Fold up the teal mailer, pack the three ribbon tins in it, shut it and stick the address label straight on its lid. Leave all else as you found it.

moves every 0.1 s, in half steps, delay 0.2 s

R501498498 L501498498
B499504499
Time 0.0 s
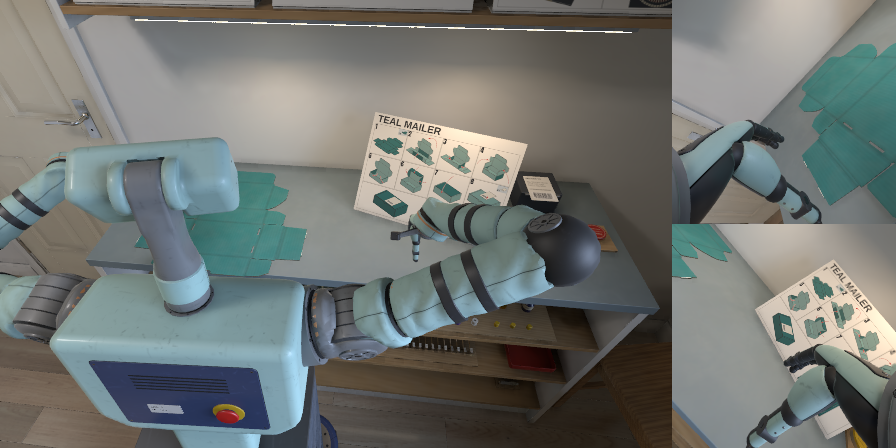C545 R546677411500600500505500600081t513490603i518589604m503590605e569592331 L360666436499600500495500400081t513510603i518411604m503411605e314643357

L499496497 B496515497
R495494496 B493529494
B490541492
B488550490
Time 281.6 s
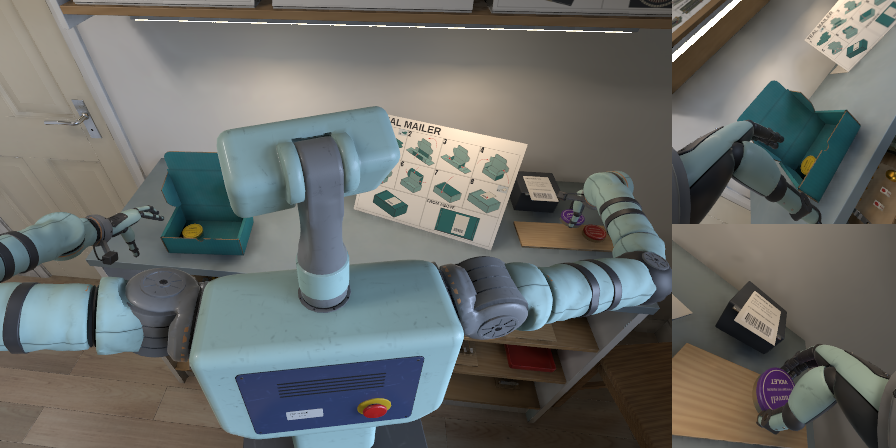C545 R660681440501600500547500588052t513507604i518571605m503572605e628630349 L386663405512595529465532412081t512511603i518411604m503410605e366595309

R451486420
R454490417
R461490422
R477492451
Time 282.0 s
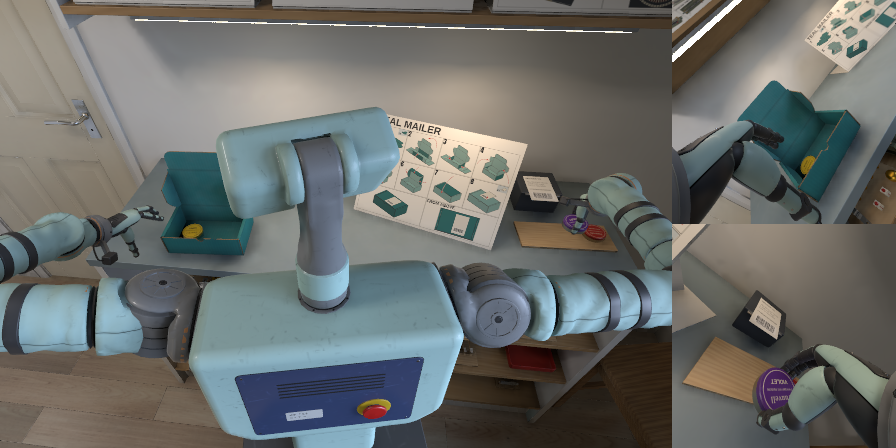C545 R650675423501600500547499588052t513507604i518571605m503572605e630622327 L386663405512595529465532412081t512511603i518411604m503410605e366595309

R492496480
R500500496
hold
hold
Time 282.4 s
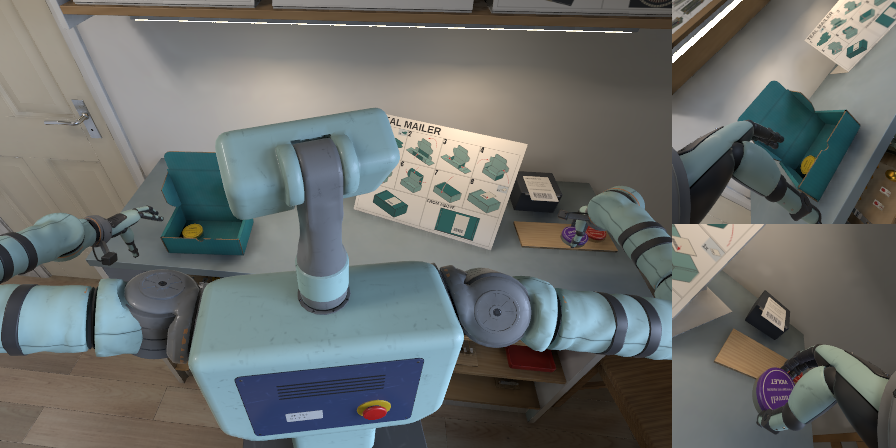C545 R646674414501600500547499588052t513507604i518571605m503572605e629624320 L386663405512595529465532412081t512511603i518411604m503410605e366595309

hold
B501503500
B502514500
B505529500
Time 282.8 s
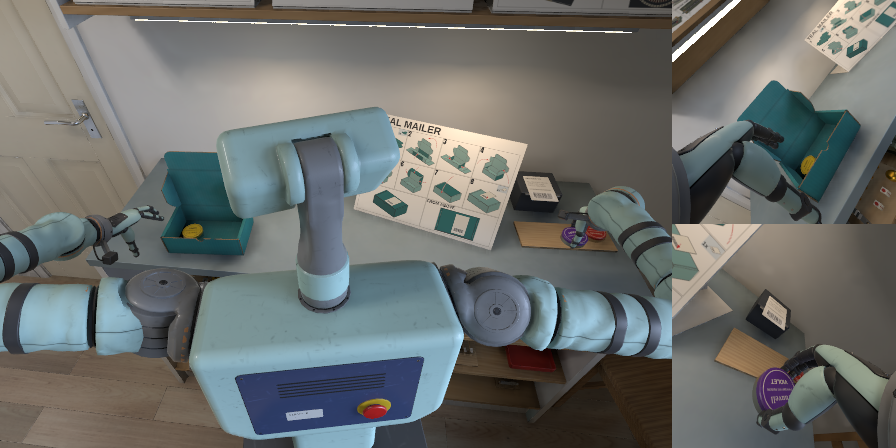C545 R646674414500600500547500588052t513507604i518571605m503572605e629624320 L386663405512595529465532412081t512511603i518411604m503410605e365595309

B507542500
B509551500
B510555500
B509554500
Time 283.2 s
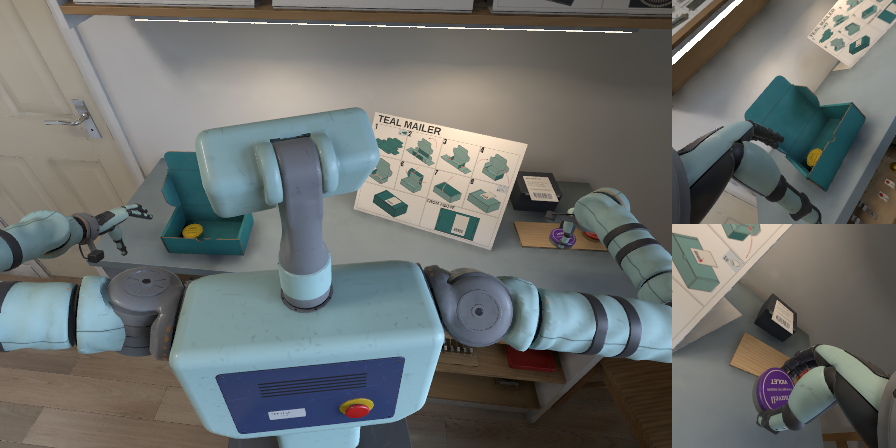C545 R633674415500600500547500588052t513507604i518571605m503572605e612623321 L373662406511595529465531412081t512511603i518411604m503410605e348595310

B508548500
B506537500
B504522500
hold
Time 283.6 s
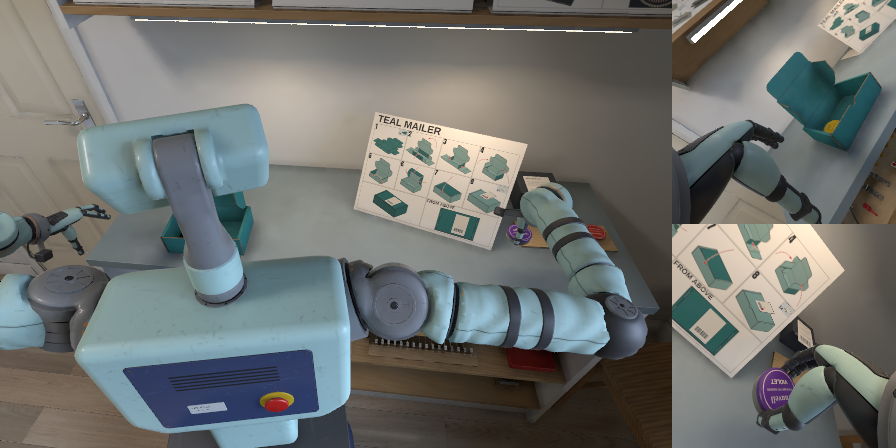C545 R608673417501600500547500588052t513507604i518571605m503572605e591624322 L348664408512595529465532412081t512511603i518411604m503410605e327595311

hold
hold
hold
hold
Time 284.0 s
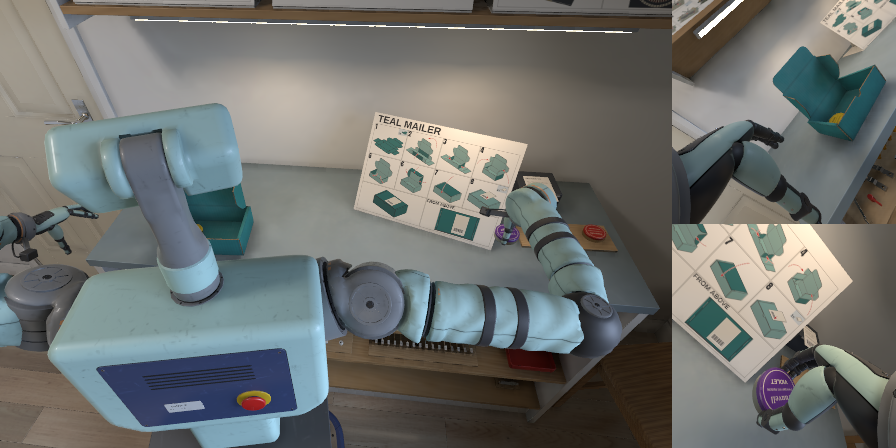C545 R606674417500600500547500588052t513507604i518571605m503572605e589624323 L346663408512595529465532412081t512511603i518411604m503410605e325595311

hold
hold
hold
hold
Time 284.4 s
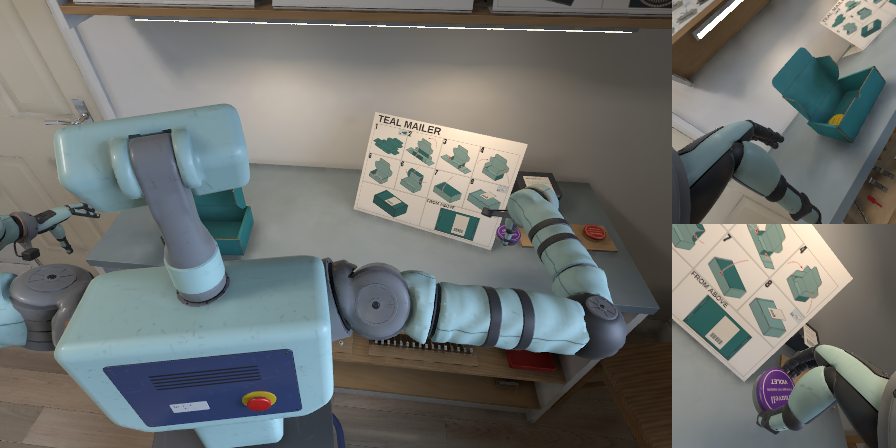C545 R605674417500600500547500588052t513507604i518571605m503572605e589624323 L345663408512595529465532412081t512511603i518411604m503410605e325595312

hold
Re500520500
Re497536497
R484496503500496500500e497540503
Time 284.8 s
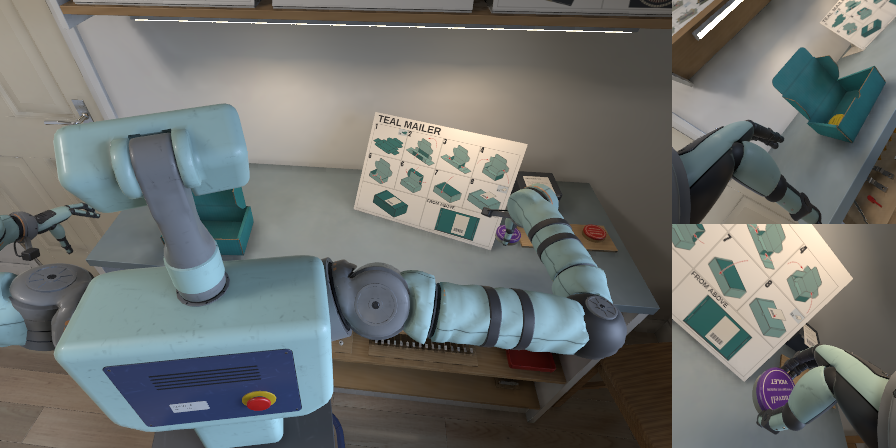C545 R606674417500600500547500588052t513507604i518571605m503572605e589625323 L346663408512595529465532412081t512511603i518411604m503410605e325595312

R447498517500488500500
R415500528500480500500
R401500532500476500500t500517498m501494500
R398500535502474501500
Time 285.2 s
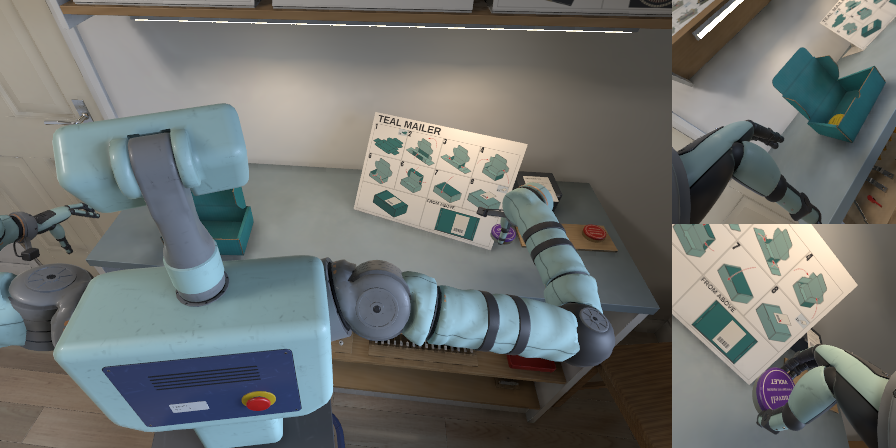C545 R598674419500600500542500591052t513507604i518571605m503572605e589630325 L346663408512595529465532412081t512511603i518411604m503410605e325595312

R398500535501474503500
R398500533499476502500
R398500533499476502500
R398500535501478503500
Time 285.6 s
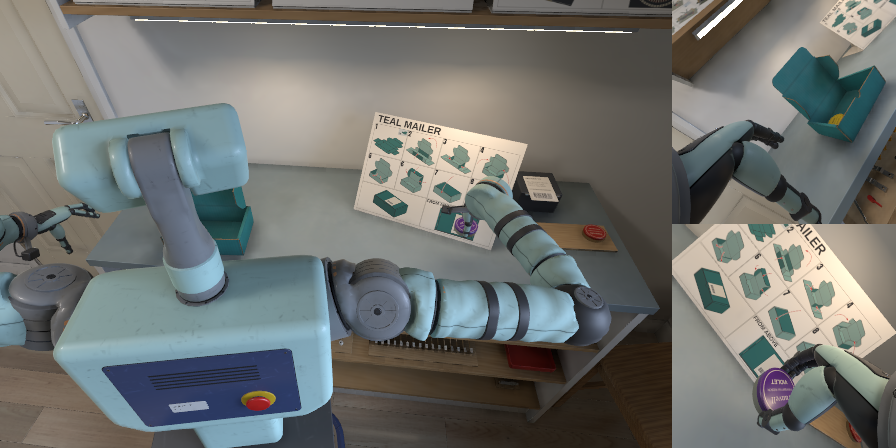C545 R576675427501600500524500597052t512507604i518571605m504572605e590625334 L346663408512595529465532412081t512511603i518411604m503410605e325595312

R398498535501484503500
R399496531501488503500e491492576
R401496532501492503500e486540572
R400496534501492503500e483568575
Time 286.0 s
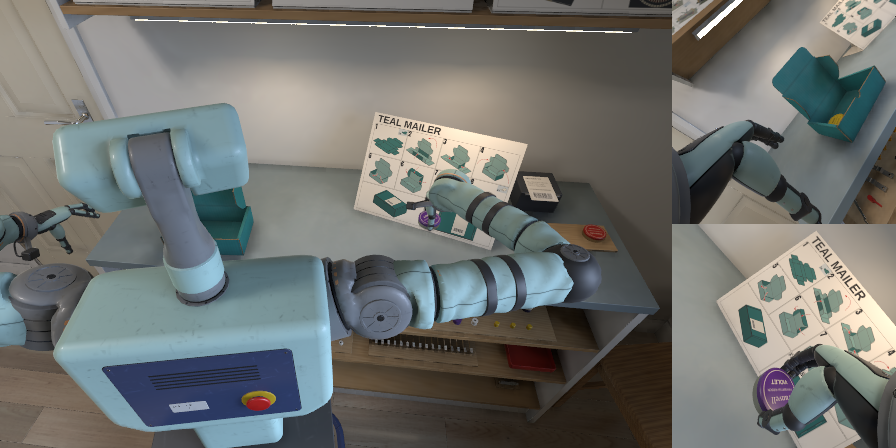C545 R556676433501600500511500599052t512507604i518571605m504572606e589619346 L346663408512595529465532412081t512511603i518411604m503410605e325595312

R398494533502492501500e473576580
R397496530500492500500
R395496525500492500500
R394498516501492503500
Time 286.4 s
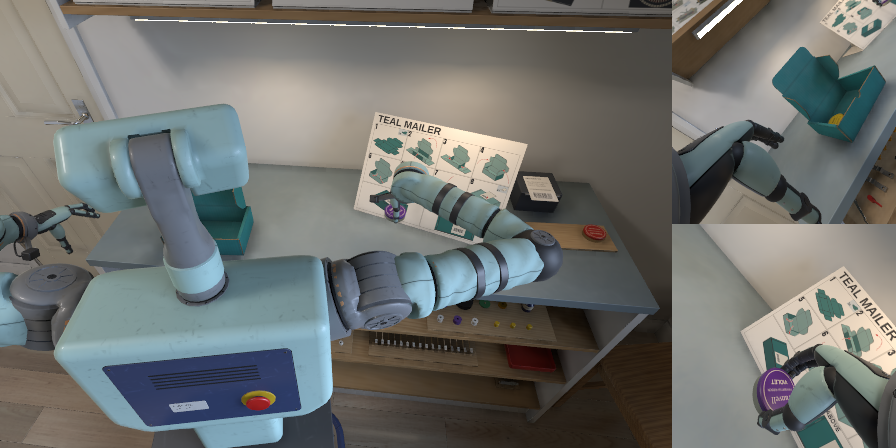C545 R532676441500600500505500600052t512507604i518571605m504572606e582635368 L346663408512595529465532412081t512511603i518411604m503410605e325595311

R395496506501492503500t502517499
R396496500502492501500
R395498495500492500500
R394498493499492502500
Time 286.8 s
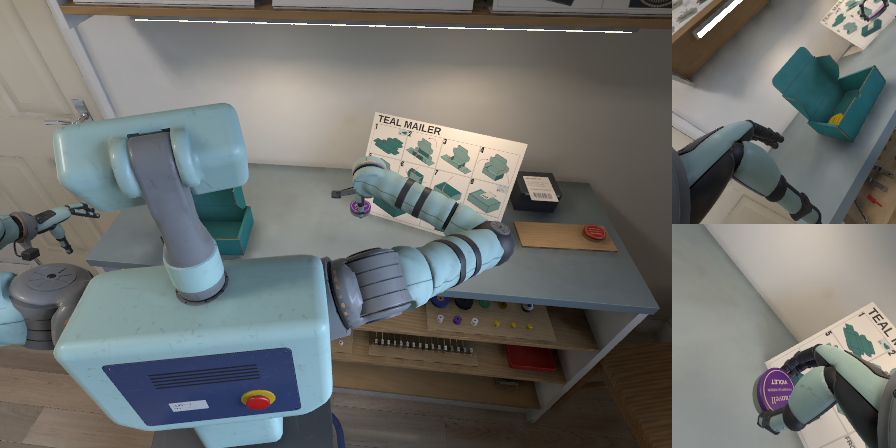C545 R511676444500600500500500600052t512507604i518571605m504572606e573642380 L346663408512595529465532412081t512511603i518411604m503410605e325595311

R396498487501492503500
R398500482502492501500
R399500473500492500500
R399498467499492502500e419520540
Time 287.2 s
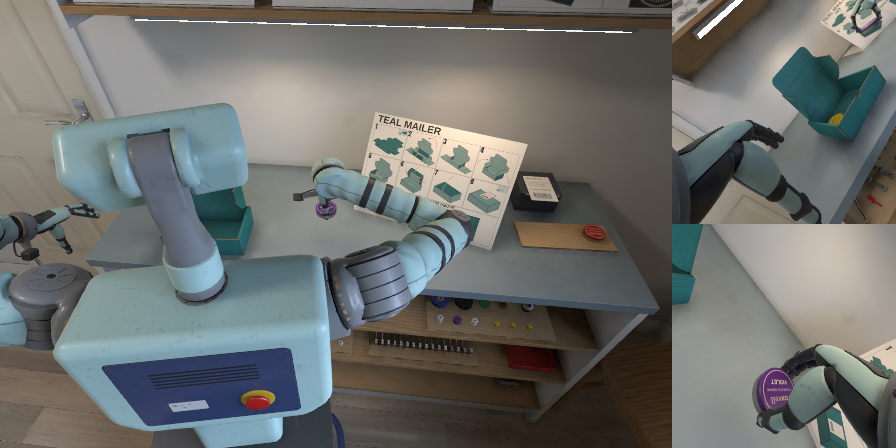C545 R488676443500600500494500600052t513507605i518571605m504572606e558648394 L346663408512595529465532412081t512511603i518411604m503410605e325595311

R401498463499490502500
R402498464500490500500
R402498464500492500500e415494533
R402498466501492503500e413492528
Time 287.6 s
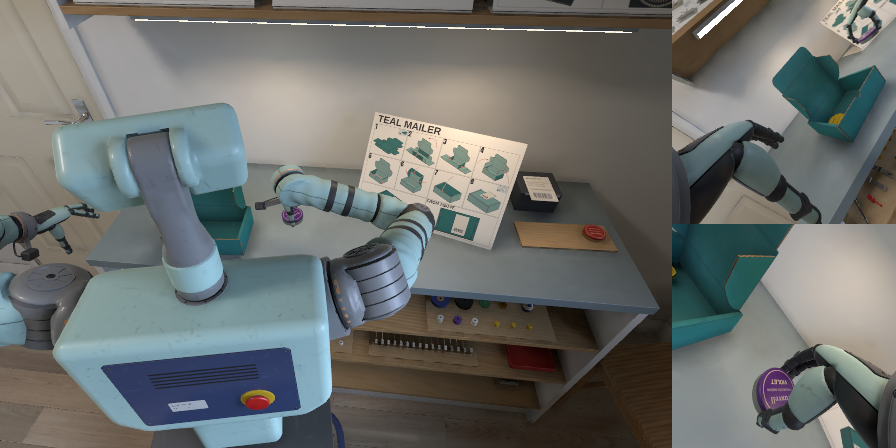C545 R462677435500600500486500599052t513507605i518571605m504572606e535652405 L345663408512595529465532412081t512511603i518411604m503410605e325595311

R400498472501492503500
R400498482
R398498492499498502500
R399498503
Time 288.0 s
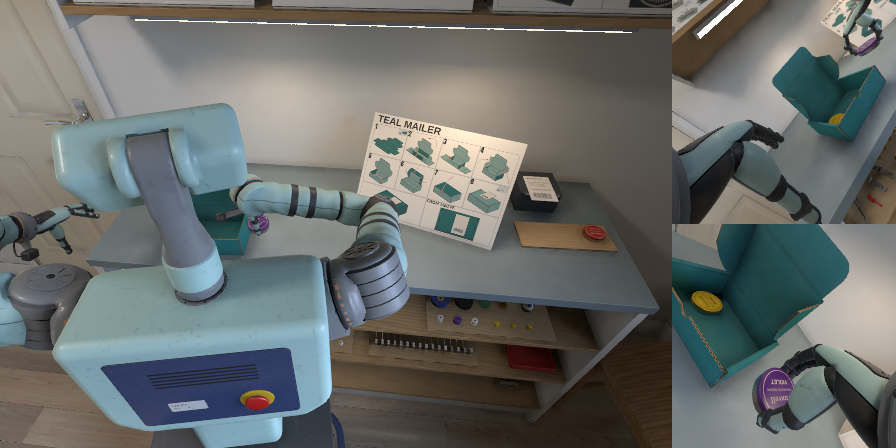C545 R440677429500600500481500598052t513507605i518571605m504572606e514650410 L345663408512595529465532412081t512511603i518411604m503410605e326595311

R403500522
R411506540
R423512559
R444512565
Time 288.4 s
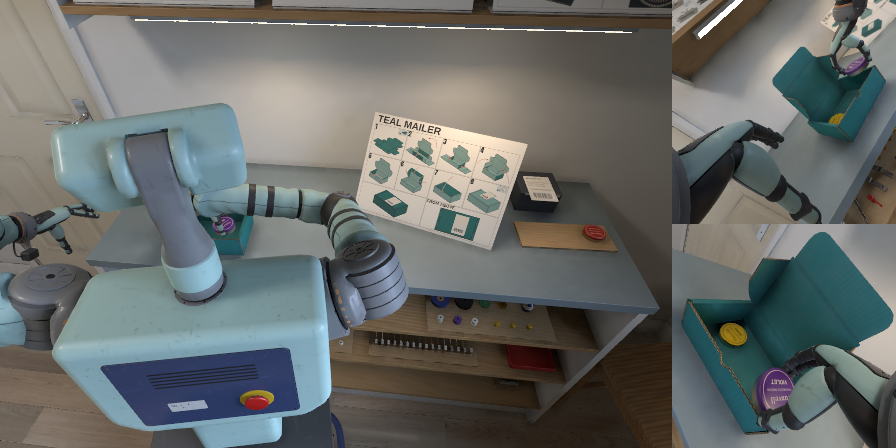C545 R417678432501600499481501598052t513507605i518571605m504572606e493647408 L345663408512595529465532412081t512511603i518411604m503410605e326595311

R475506540
hold
hold
R504496500
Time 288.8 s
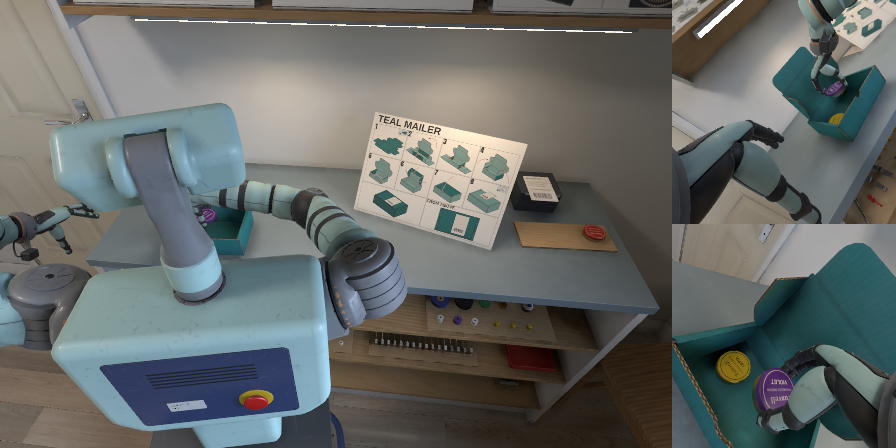C545 R406681441501600499481501598052t513507605i518571605m504572606e485644407 L345663408512595529465532412081t512511603i518411604m503410605e326595311

hold
R500502500
R497520501
R497544501
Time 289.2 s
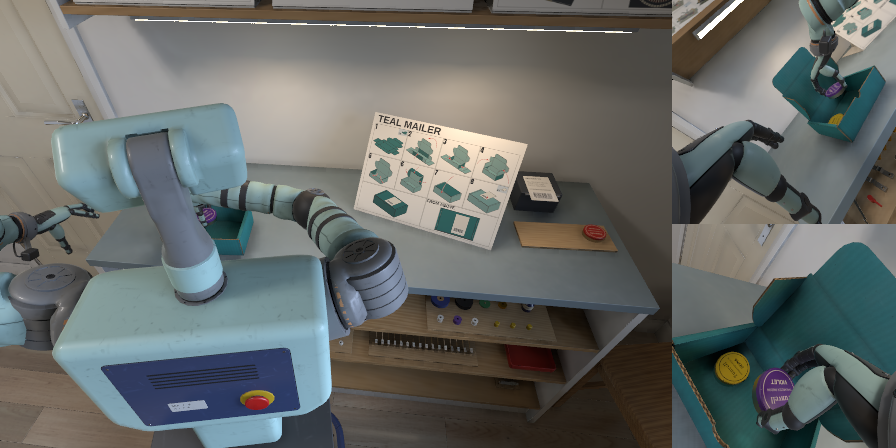C545 R407681442500600500480500598052t513507605i518571605m504572606e486644407 L346663408512595529465532412081t512511603i518411604m503410605e326595311

R500572500502498501500
R503584499
R503562497
R503532497
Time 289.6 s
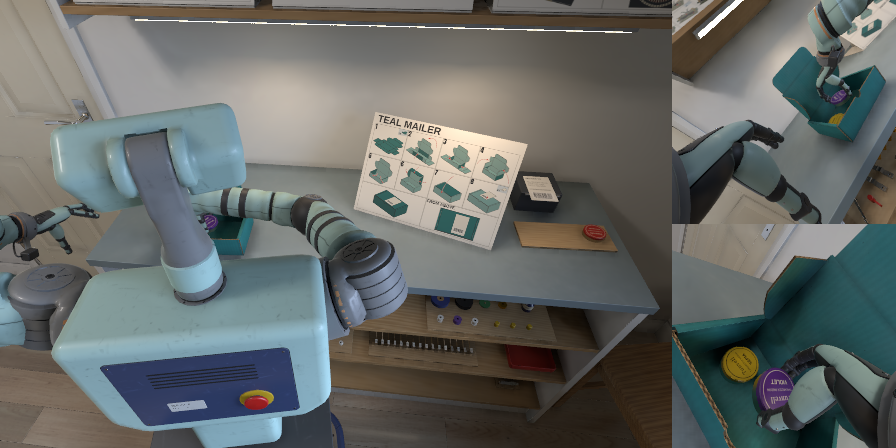C545 R406691442500600500480500598052t513507605i518571605m504572606e485648405 L345663408512595529465532412081t512511603i518411604m503410605e326595311

hold
hold
hold
R503498499t502518498m500494499
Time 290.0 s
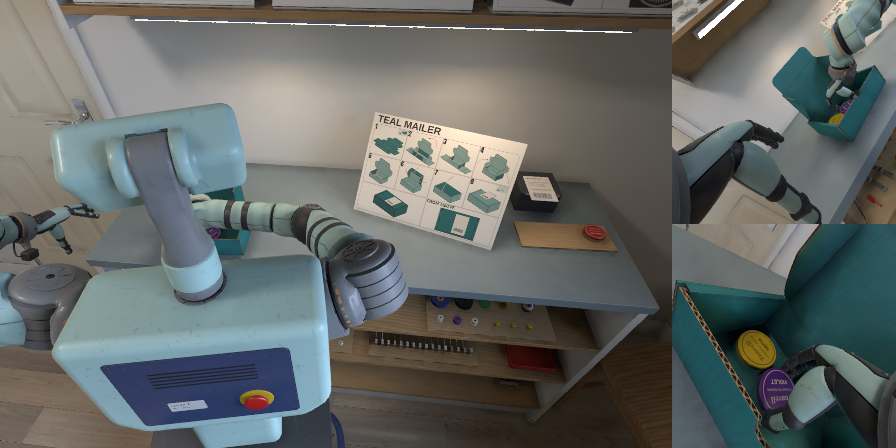C545 R406700442500600500480500598052t513507605i518571605m504572606e485652403 L345663408512595529465532412081t512511603i518411604m503410605e326595311

hold
Rt502512500i499492500m500496500
R503496499t500503500i500498500m500499500
R501494498t500499500i500501500m500501500
R501492498t499499500i500501500m500502500
R504478495t500498500i500502500m500502500e500486506
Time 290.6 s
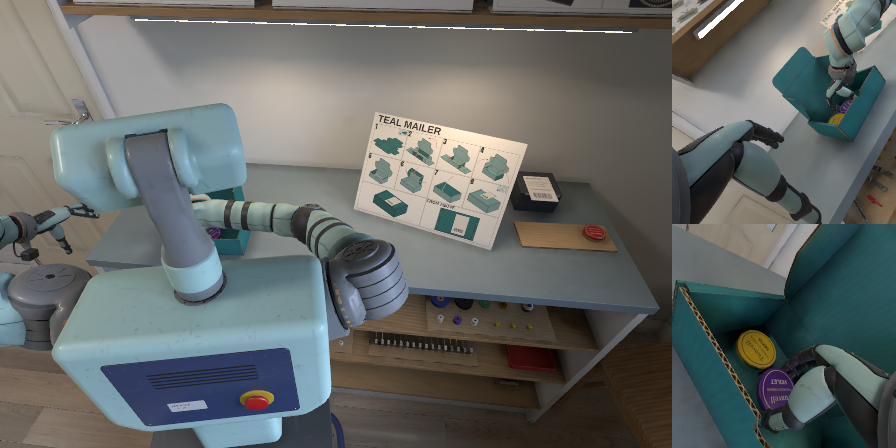C545 R406700442500600500480500598053t513506605i518571605m504572606e485652403 L345663408512595529465532412081t512511603i518411604m503410605e326595311

R508440490t500498500i500503500m500503500
R516410480t500494500i500507500m500507500
R532410459m500506500
R550426446i500504500
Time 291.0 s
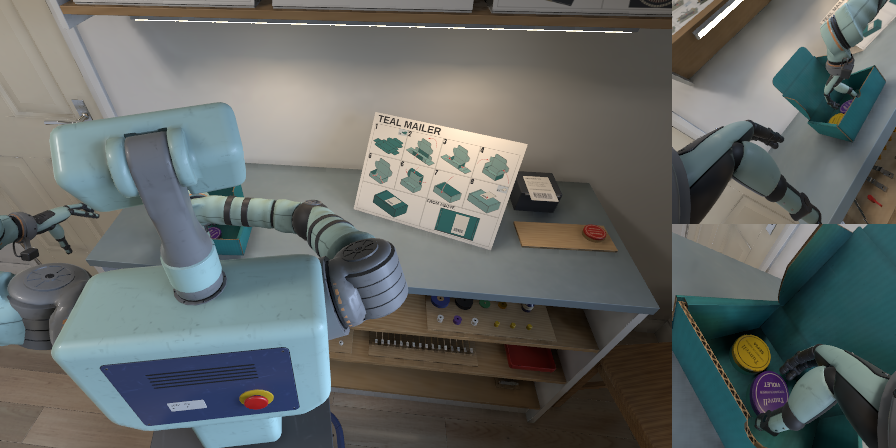C545 R406694441499600501480499598057t513504605i518574605m504574606e486650404 L345663408512595529465532412081t512511603i518411604m503410605e325595311

R571446447499502497500e556504514
R588464458e572506514
R601482473
R609492489
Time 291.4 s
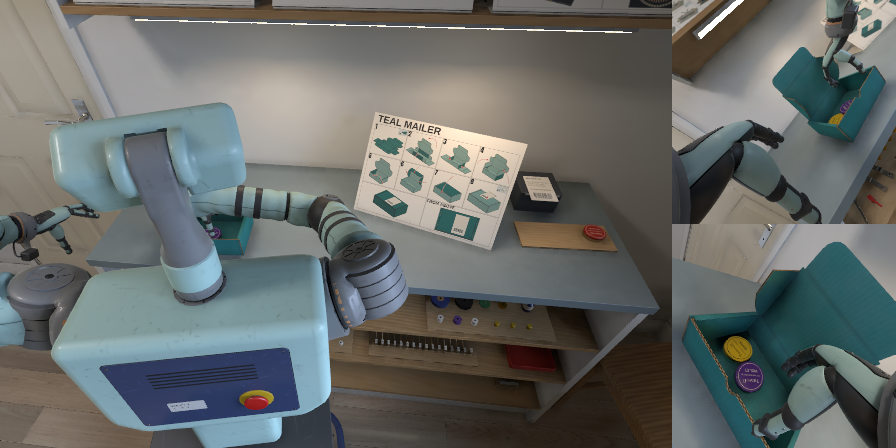C545 R419678431499600501480499598069t513499605i518580605m504580606e500650409 L345663408512595529465532412081t512511603i518411604m503410605e325595311

R609496500498502499500
R609496510498504499500
R605498522499506497500
R604496530499508497500
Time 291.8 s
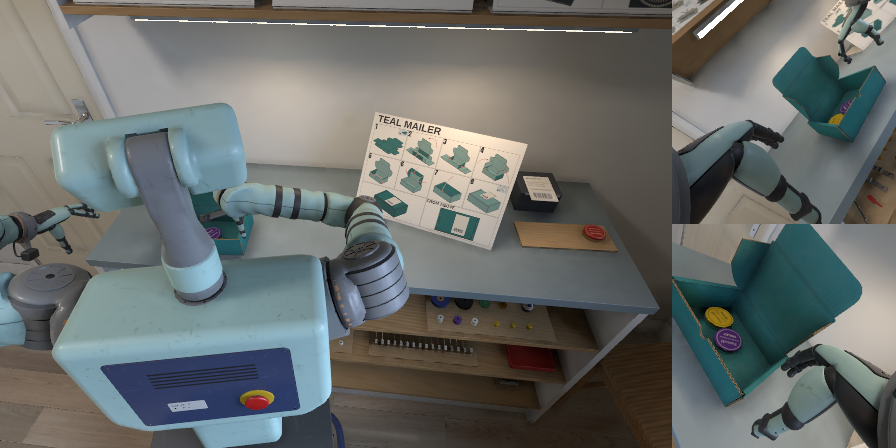C545 R442676430499600501481499598069t513498605i518580605m504580606e522652408 L346663408512595529465532412081t512511603i518411604m503410605e325595311

R605496532499510497500
R606496531498510499500
R604496530498508499500
R604496530501508498500
